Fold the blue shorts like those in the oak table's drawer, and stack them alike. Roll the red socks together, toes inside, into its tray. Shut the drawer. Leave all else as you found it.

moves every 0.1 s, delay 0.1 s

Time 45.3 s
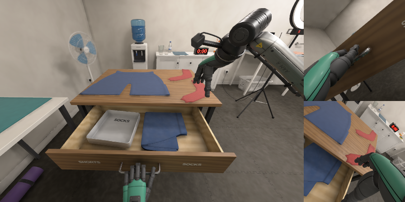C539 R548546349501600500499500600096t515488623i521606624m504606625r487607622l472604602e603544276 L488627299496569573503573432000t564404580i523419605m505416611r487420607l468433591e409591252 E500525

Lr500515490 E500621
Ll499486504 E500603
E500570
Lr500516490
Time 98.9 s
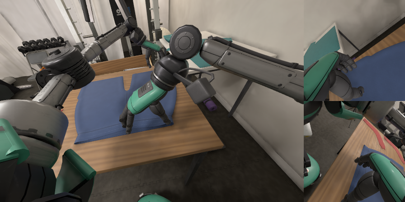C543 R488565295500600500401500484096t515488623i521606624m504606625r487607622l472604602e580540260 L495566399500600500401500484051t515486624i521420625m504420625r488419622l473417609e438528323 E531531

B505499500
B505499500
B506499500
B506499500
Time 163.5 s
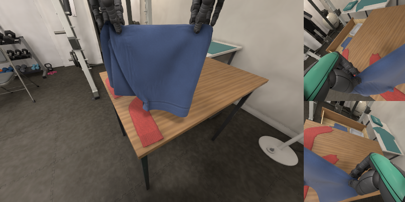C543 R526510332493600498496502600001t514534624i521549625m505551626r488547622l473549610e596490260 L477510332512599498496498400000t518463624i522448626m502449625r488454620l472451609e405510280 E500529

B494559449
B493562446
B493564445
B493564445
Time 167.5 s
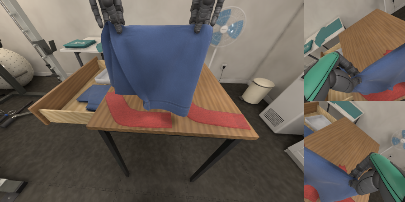C543 R526510332493600498496502600001t513535624i521549625m505551627r488547622l473549610e598490262 L477510332513599498496498400000t519463624i522448626m506448625r488455620l472451609e407510279 E500529

B503510494
B501505498
B502507500
B504514500
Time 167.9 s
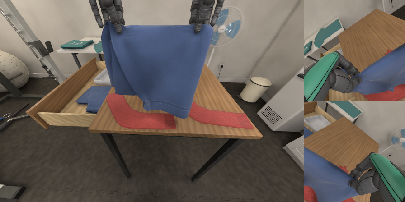C543 R526510332493600498496502600001t513535624i521549625m505551627r488547622l473549610e597490262 L477510332512599498496498400000t519463624i522448626m506448625r488455620l472451609e406510279 E500529

B508522498
B510529497
B513536498
B514543497
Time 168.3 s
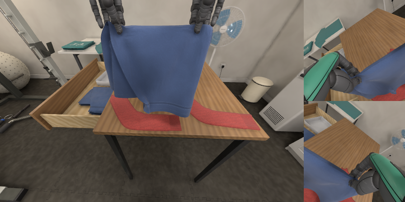C543 R526510332493600498496502600001t513535624i521549625m505551627r488547622l473549610e596490263 L477510332512599498496498400000t519463624i522448626m506448625r488455620l472451609e405510280 E500529

B517549496
B518554496
B520558496
B521562496
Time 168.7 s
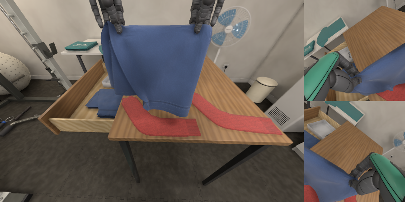C543 R526510332493600498496501600001t513535624i521549625m505551627r488547622l473549610e595490263 L477510332512599498496499400000t519463624i522448626m506448625r488455620l472451609e403510280 E500529

B523566495
B524569495
B525572494
B525573495
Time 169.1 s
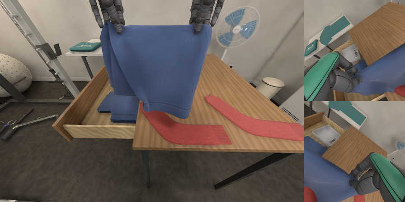C543 R526510332493600498496501600001t513535624i521549625m505551627r488547622l473549610e594490263 L477510332512599498496498400000t519463624i522448626m506448625r488455620l472451609e403510280 E500529

B525573495
B525573495
B525572494
B524570495
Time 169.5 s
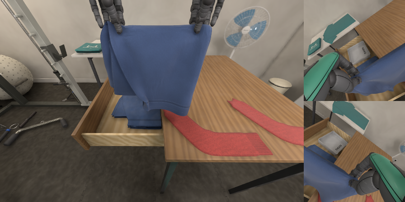C543 R526510332493600498496502600001t513535624i521549625m505551627r488547622l473549610e594490263 L477510332512599498496498400000t519463624i522448626m506448625r488455620l472451609e403510280 E500529

B523567495
Rt508542477 B522564496
L501499499 B521560495
B519556496
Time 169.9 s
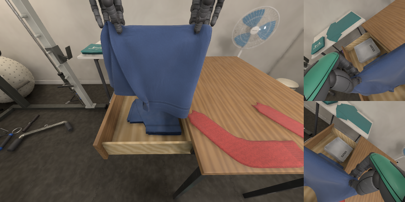C543 R526510332493600498496502600001t513535624i521549625m505551627r488547622l473549610e595490263 L477510332513599498496498400000t519463624i522448626m506448625r488455620l472451609e404510280 E500529

B517551496
B515545497
B513538497
B511531498
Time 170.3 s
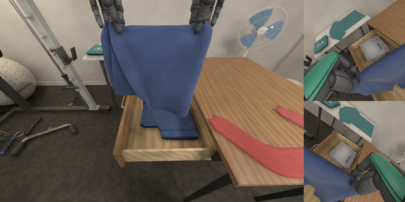C543 R526510332493600498496502600001t513535624i521549625m505551627r488547622l473549610e599490262 L477510332513599498496498400000t519463624i522448626m506448625r488455620l472451609e407510279 E500529

B508524498
B506517499
B503510499
hold
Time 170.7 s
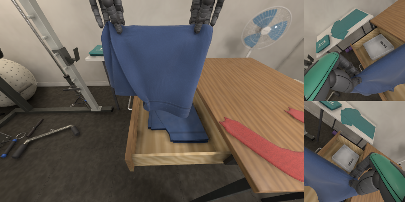C543 R526510332493600498496502600001t513535624i521549625m505551627r488547622l473549610e598490262 L477510332513599498496498400000t519463624i522448626m506448625r488455620l472451609e407510279 E500529

hold
hold
hold
hold
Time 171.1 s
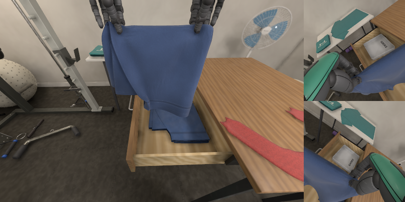C543 R526510332493600498497501600001t513535624i521549625m505551627r488547622l473549610e598490262 L477510332512599498496498400000t519463624i522448626m506448625r488455620l472451609e406510279 E500529

hold
hold
hold
hold
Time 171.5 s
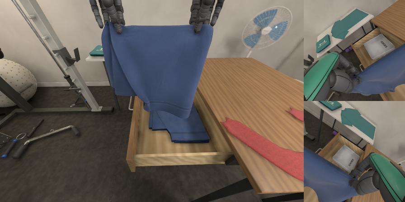C543 R526510332493600498496502600001t513535624i521549625m505551627r488547622l473549610e598490262 L477510332513599498496498400000t519463624i522448626m506448625r488455620l472451609e407510279 E500529

hold
hold
hold
hold
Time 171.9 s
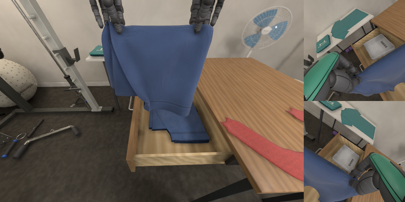C543 R526510332493600498496502600001t513535624i521549625m505551627r488547622l473549610e598490262 L477510332513599498496498400000t519463624i522448626m506448625r488455620l472451609e407510279 E500529

hold
hold
hold
hold
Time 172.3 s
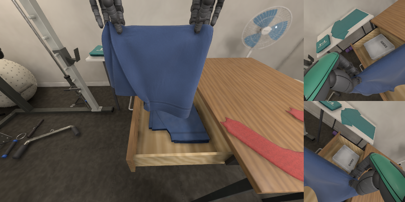C543 R526510332493600498496502600001t513535624i521549625m505551627r488547622l473549610e598490262 L477510332512599498496498400000t519463624i522448626m506448625r488455620l472451609e407510279 E500529

hold
hold
hold
hold
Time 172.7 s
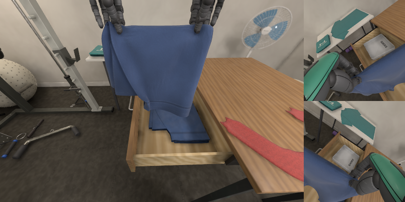C543 R526510332493600498496502600001t513535624i521549625m505551627r488547622l473549610e598490262 L477510332512599498496498400000t519463624i522448626m506448625r488455620l472451609e407510279 E500529

hold
hold
hold
hold
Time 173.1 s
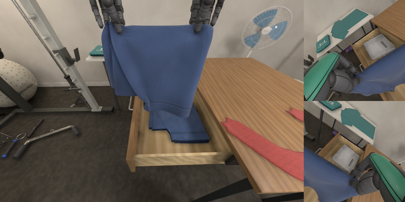C543 R526510332493600498496502600001t513535624i521549625m505551627r488547622l473549610e598490262 L477510332513599498496498400000t519463624i522448626m506448625r488455620l472451609e407510279 E500529

hold
hold
hold
hold
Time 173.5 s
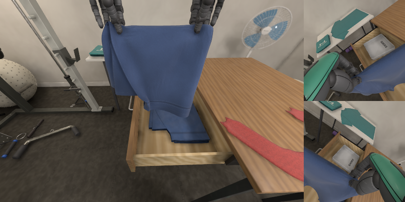C543 R526510332493600498496502600001t513535624i521549625m505551627r488547622l473549610e598490262 L477510332513599498496498400000t519463624i522448626m506448625r488455620l472451609e407510279 E500529

B504500501
B512500502
L500500501 B521500503
B526500504
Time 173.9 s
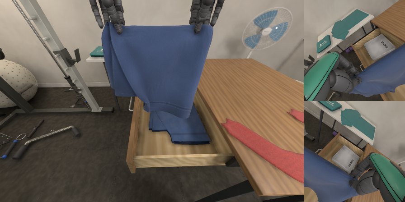C542 R526510332493600499496501600001t513535624i521549625m505551627r488547622l473549610e598490263 L477510332513599499496499400000t519463624i522448626m506448625r488455620l472451609e407510280 E500529

B527500504
B523500504
B514500502
hold
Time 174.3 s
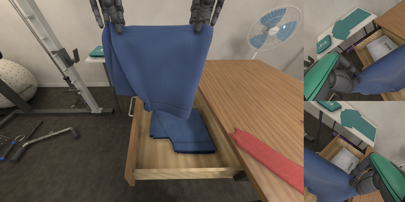C543 R526511332493600498496502600001t513535624i521549625m505551627r488547622l473549610e598490261 L477510332513599497496498400000t519463624i522448626m506448625r488455620l472451609e407510278 E500529

hold
hold
hold
R500501502
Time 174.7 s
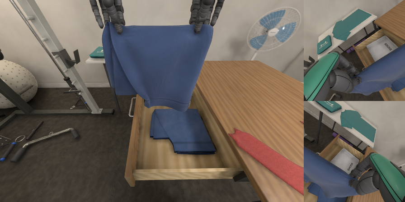C543 R526510332493600498496501600001t513535624i521549625m505551627r488547622l473549610e598490262 L477510332512599498496499400000t519463624i522448626m506448625r488455620l472451609e407510279 E500529

hold
hold
hold
hold
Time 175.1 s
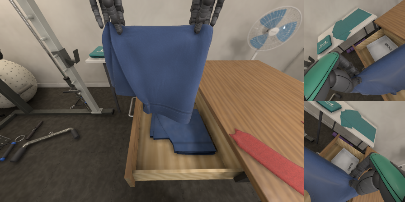C543 R526510332493600498496502600001t513535624i521549625m505551627r488547622l473549610e598490262 L477510332513599498496498400000t519463624i522448626m506448625r488455620l472451609e407510279 E500529

hold
hold
hold
hold
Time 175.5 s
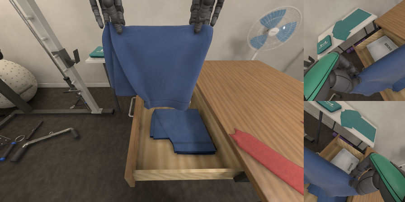C543 R526510332493600498496502600001t513535624i521549625m505551627r488547622l473549610e598490262 L477510332512599498496498400000t519463624i522448626m506448625r488455620l472451609e407510279 E500529

R500499499
hold
hold
hold
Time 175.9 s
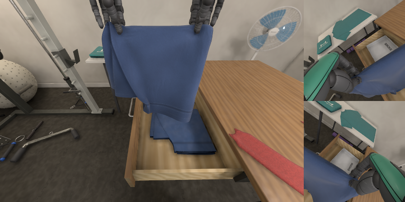C543 R526510332493600498497502600001t513535624i521549625m505551627r488547622l473549610e598490262 L477510332512599498496498400000t519463624i522448626m506448625r488455620l472451609e407510279 E500529

hold
hold
hold
hold
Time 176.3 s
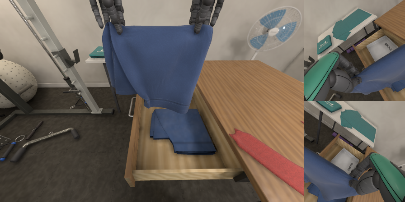C543 R526510332493600498496502600001t513535624i521549625m505551627r488547622l473549610e598490262 L477510332513599498496498400000t519463624i522448626m506448625r488455620l472451609e407510279 E500529

hold
hold
hold
hold
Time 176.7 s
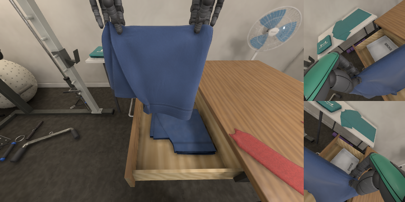C543 R526510332493600498496502600001t513535624i521549625m505551627r488547622l473549610e598490262 L477510332512599498496498400000t519463624i522448626m506448625r488455620l472451609e407510279 E500529

hold
hold
hold
hold
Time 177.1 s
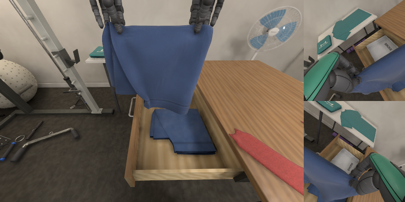C543 R526510332493600498496502600001t513535624i521549625m505551627r488547622l473549610e598490262 L477510332513599498496498400000t519463624i522447626m506448625r488455620l472451609e407510279 E500529

hold
hold
hold
hold
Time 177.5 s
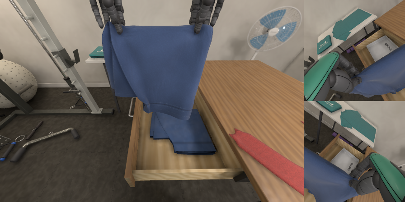C543 R526510332493600498496502600001t513535624i521549625m505551627r488547622l473549610e598490262 L477510332512599498496498400000t519463624i522447626m506448625r488455620l472451609e407510279 E500529

hold
hold
hold
hold
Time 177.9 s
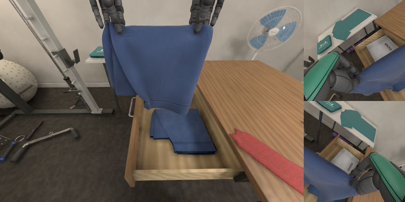C543 R526510332493600498496502600001t513535624i521549625m505551627r488547622l473549610e598490262 L477510332512599498496498400000t519463624i522447626m506448625r488455620l472451609e407510279 E500529

hold
hold
hold
hold
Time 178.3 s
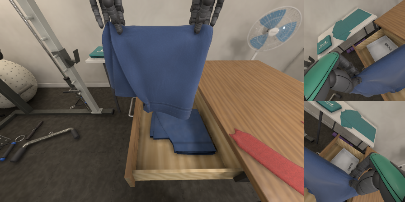C543 R526510332493600498496502600001t513535624i521549625m505551627r488547622l473549610e598490262 L477510332512599498496498400000t519463624i522447626m506448625r488455620l472451609e407510279 E500529

hold
hold
hold
hold
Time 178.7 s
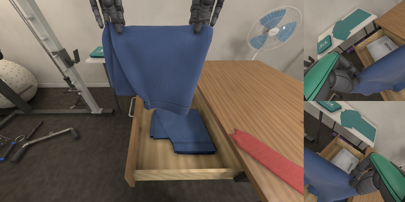C543 R526510332493600498496502600001t513535624i521549625m505551627r488547622l473549610e598490262 L477510332513599498496498400000t519463624i522447626m506448625r488455620l472451609e407510279 E500529

hold
hold
hold
hold
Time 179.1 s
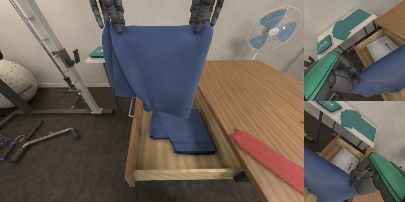C543 R526510332493600498496502600001t513535624i521549625m505551627r488547622l473549610e598490262 L477510332512599498496498400000t519463624i522447626m506448625r488455620l472451609e407510279 E500529

hold
hold
hold
hold
